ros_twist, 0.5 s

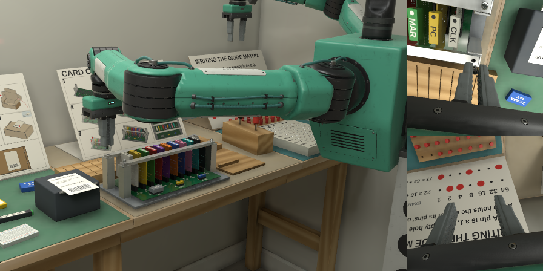R 683 -362 347, 0 0 -100, 21 98 -1, 50. L 589 405 142, 0 0 -100, 22 98 0, 8. Base. Camera -332 1298 549, 54 -79 -29, -82 -58 3

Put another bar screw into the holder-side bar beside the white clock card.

right_twist: {linear: {x: 0.000, y: 0.000, z: 0.000}, angular: {x: 0.00, y: 0.00, z: 0.00}}
right_gripper: {position: 0.050}
left_twist: {linear: {x: -0.006, y: -0.006, z: -0.012}, angular: {x: 0.00, y: 0.00, z: 0.00}}
left_gripper: {position: 0.000}
cmd_vel: {linear: {x: 0.000, y: 0.000}, angular: {z: 0.000}}
